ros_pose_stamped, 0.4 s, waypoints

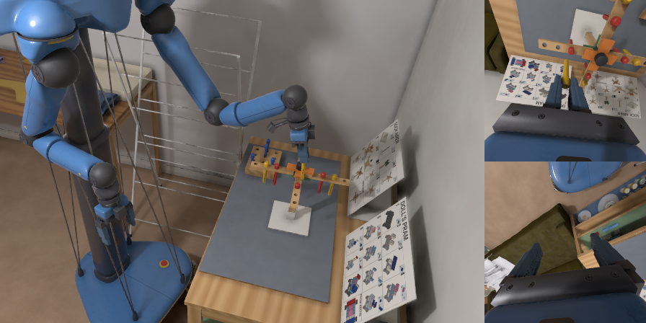R 225 -236 973, 14 -2 -99, 14 99 0, 94. L 668 188 1184, 27 8 -96, -25 97 1, 18. Base. Camera 927 -877 2004, -32 71 -63, 88 46 7
right_pose: {position: {x: 0.2248, y: -0.2360, z: 0.9728}, orientation: {x: 0.071, y: 0.995, z: -0.006, w: 0.069}}
right_gripper: {position: 0.0940}
left_pose: {position: {x: 0.6682, y: 0.1880, z: 1.1835}, orientation: {x: -0.122, y: 0.982, z: 0.023, w: 0.143}}
left_gripper: {position: 0.0175}
base: {forward: 0.0000, left: 0.0000, turn_left: 0.000}

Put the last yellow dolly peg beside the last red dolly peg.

right_pose: {position: {x: 0.2248, y: -0.2359, z: 0.9728}, orientation: {x: 0.071, y: 0.995, z: -0.005, w: 0.069}}
left_pose: {position: {x: 0.6721, y: 0.1593, z: 1.1522}, orientation: {x: -0.125, y: 0.986, z: 0.014, w: 0.107}}
left_gripper: {position: 0.0000}
base: {forward: 0.0000, left: 0.0001, turn_left: 0.000}
